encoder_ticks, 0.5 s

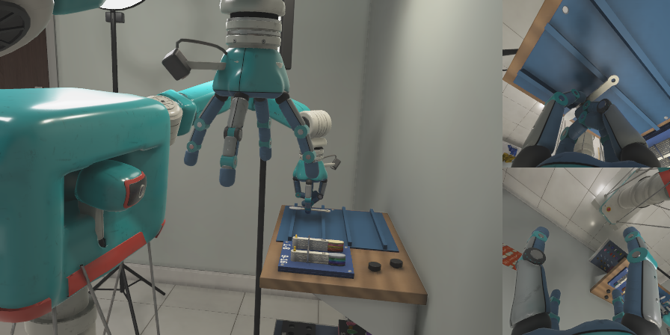R joints 117 56 -74 100 121 -99 -17, 405 -141 257, 0 0 -100, 0 100 0, 126, tips 0 -73 123, 72 0 123, 0 72 123, -72 0 123. L joints 71 98 -75 116 -82 75 39, 388 445 29, 1 0 -100, 100 10 1, 0, tips 0 -11 107, 10 0 122, 0 16 78, -10 0 122. Torso joints 340. Base. Camera 546 -604 355, -28 94 -21, 96 29 3
3378,2685,1202,3188,3424,925,1849,126,0,-73,123,72,0,123,0,72,123,-72,0,123,2861,3164,1197,3363,1112,2901,2492,0,0,-11,107,10,0,122,0,16,78,-10,0,122,340,0,0,2048

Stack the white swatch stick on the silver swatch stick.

3378,2685,1202,3188,3424,925,1849,126,0,-73,123,72,0,123,0,72,123,-72,0,123,2906,3127,1250,3372,1142,2981,2301,0,0,-14,104,5,0,120,0,17,80,-5,0,120,340,0,0,2048
